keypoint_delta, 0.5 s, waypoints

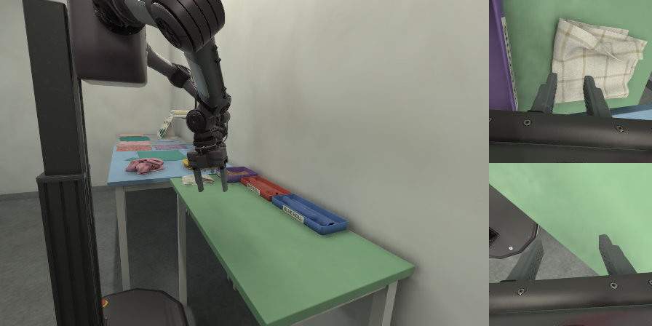R -90 238 743, 16 98 7, 95 -13 -27, 70. L -176 312 1263, -24 97 -11, -88 -26 -40, 33. Base. Camera 365, 1 21 98, 100 -3 0

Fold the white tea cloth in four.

R501500500499500500499500500 L474478490518511508528501513 B500500500
